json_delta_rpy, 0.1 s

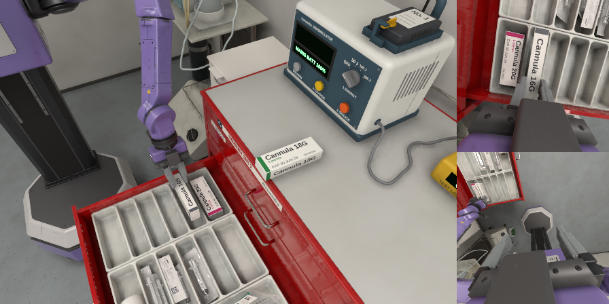R 419 0 1186, 0 0 -100, 0 -100 0, 94. L 508 361 693, 34 0 -94, 1 -100 0, 27. Camera 1048 257 1436, -58 29 -76, 46 89 -2

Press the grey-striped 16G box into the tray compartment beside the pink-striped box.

{"left": {"position": {"x": 0.6, "y": 1.0, "z": -2.0}, "rotation": {"roll": 0.2, "pitch": 0.4, "yaw": -0.5}, "grip": 0.27}}
